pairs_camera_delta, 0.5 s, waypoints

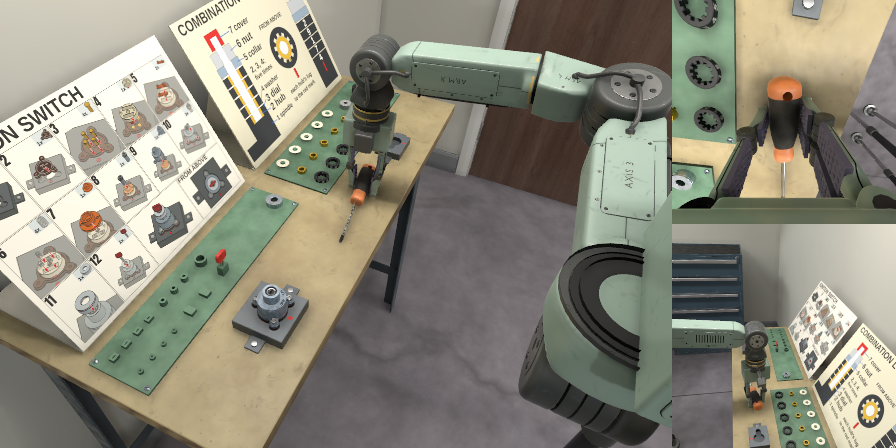R 55 -85 962, -3 71 71, 96 23 -18, 32. Base. Camera 1457, 4 -71 -71

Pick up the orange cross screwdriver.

position x=-8 y=-32 z=-69 rotation rx=+2.7 ry=-7.1 rz=-7.5 grip=-4 | base forward=+0 left=+0 turn_left=+0.0
